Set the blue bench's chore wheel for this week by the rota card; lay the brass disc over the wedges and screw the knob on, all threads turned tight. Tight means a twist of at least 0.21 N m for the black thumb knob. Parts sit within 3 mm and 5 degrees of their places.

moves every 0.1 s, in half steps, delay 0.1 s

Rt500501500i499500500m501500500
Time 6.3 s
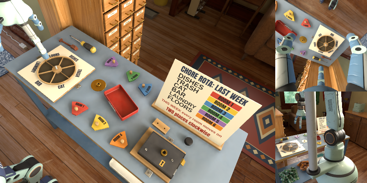C557 R420609362501600500422500562142t500418647i571541647m429541647e387511290

R503504498500496500500t500512500i490494500m510494500
R508512493500492500500
R524534481500476500500t500510499i491495499m509495499
R544564469500452500500t500507499i491495499m509495499
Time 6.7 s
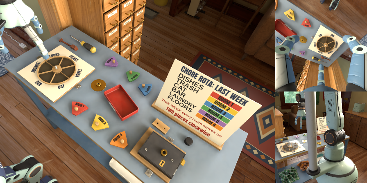C557 R421611360501600500418500558125t500429647i561535647m439535647e387511290

R564588454500432500500t500506500i490495500m510495500
R580604442500416500500t500506500i490494500m510494500
R580610440502414499500t500506500i489494500m511494500
R572614445502420499500t500507500i490494500m510494500
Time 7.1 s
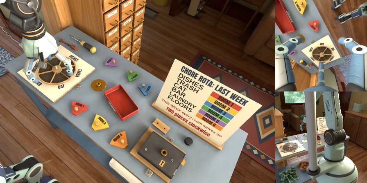C557 R436631350499600500400499507103t500437647i550529647m450529647e394514296

R554614458501438497500t500508500i490494500m510494500
R534614475501462497500t500508500i490494500m510494500
R516608488499482498500t500509500i490494500m510494500
R504594495499494498500t500509500i490494500m510494500
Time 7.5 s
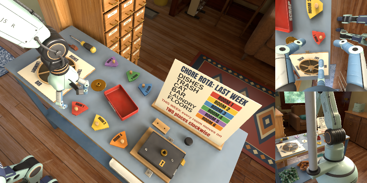C557 R447656342499600501405499467079t500446646i538522647m462522647e409522306

R499568498t500510500i490494500m510494500
R499536498t500512500i490494500m510494500
R500516500t500512500i490494500m510494500
R500508500t500512500i495497500m504497500
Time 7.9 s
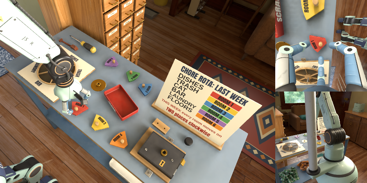C557 R447669342500600500406500466052t500460647i527515647m473515647e417530313

Rt500512500i496498500m504498500
Rt500503500
R500500500t500507497i487492495m514492495
Rt500505500i499499500m501499500
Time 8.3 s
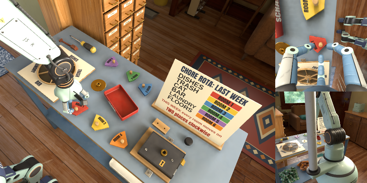C557 R447670342500600500406500466037t500470647i522513647m478513647e417531314

Rt500510497i490494495m510494495
Rt500501502i505503502m494503502
Rt500499501m495503502
hold
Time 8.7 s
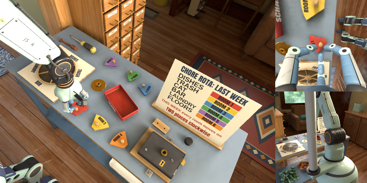C557 R447670342500600500406500466024t500477646i516509645m484509645e417531314

Rt500500501i501501501m499501501
R498508501t500504500i496498500m504498500
R499518503t500505500i496498500
R499528503t500505500i496498500m504498500
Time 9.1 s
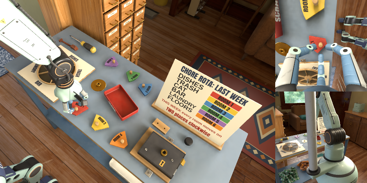C557 R447671342500600500406500466027t500478647i518511646m481511647e418531314

R499534503t500505500i496498500m504498500
R501530502t500505500i496498500m504498500
R500522500t500505500i496498500m504497500
R500514500t500505500i496497500m504497500
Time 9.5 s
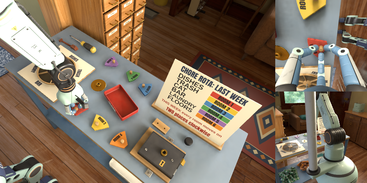C557 R447678343500600500406500466016t500484647i514508646m486508647e421536318

Rt500505500i496497500m504497500
R500500500t500505500i498499500m505498500
Rt500503499i496498498m504498498
Rt500506496i491495494m509495494
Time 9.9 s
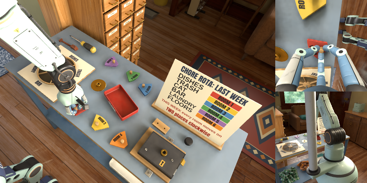C557 R447679343500600500406500466010t500488648i512507647m488507648e422537318

R498494501500502500500t500507495i489493493m510494493
R496480505500506500500i490494494
R490458515500522500500i491495495m509495495
R483434526500542500500
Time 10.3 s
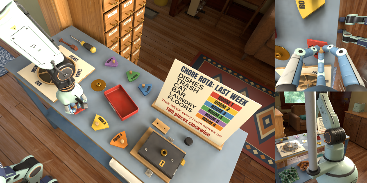C557 R446675343500600500404500471008t500488646i511506646m489506646e420536318

R474430539500560500500
R467436550500578500500
R464458557500588500500t500509496i489494494m511495494
R462480561500592500500t500510495i488493493m512494493
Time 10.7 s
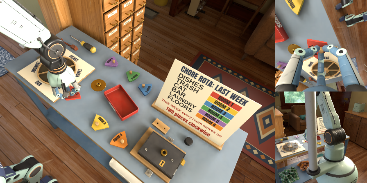C557 R440661353501600501402501520008t500488646i511506646m489506646e411528314

R462496561498592501500i487492493m513493493
R461500559500592500500i487492492
R463502558500592500500
R461500559499594498500
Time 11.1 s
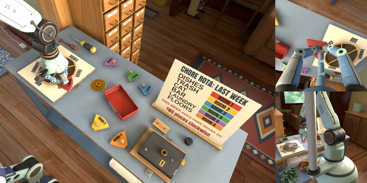C557 R431660366501600500438501578008t500488646i511506646m489506646e406529319

R461502559499594498500
R463504558499592498500
R463514555498588497500
R467528550498580497500
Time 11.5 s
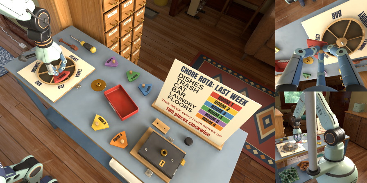C557 R423661379502600497503503600008t500488646i511506646m489506646e402532326

R474540539498562497500
R483546526498542497500
R491536512499522498500
R496524505499510498500t500508496i489494494m511495494
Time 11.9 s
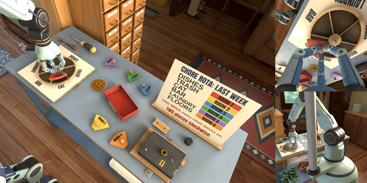C557 R418669386503600494543504590008t500488646i511506646m489506646e401540335

R499512503499502498500t500507497i491495495m509496495
R500506500
hold
hold
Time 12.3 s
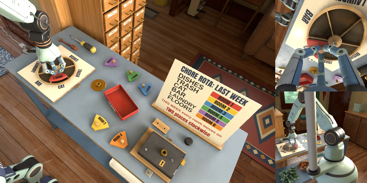C557 R418672386504600493545504589008t500488646i511506646m489506646e401543338

hold
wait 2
R501504502498500501500
R501508502498502501500
R501512502
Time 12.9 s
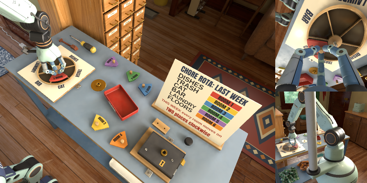C557 R418672387503600493545505589008t500488646i511506646m489506646e401543338

R502514499501500502500
R502512496507500503500
R501510495512500504500
R502506496509500504500
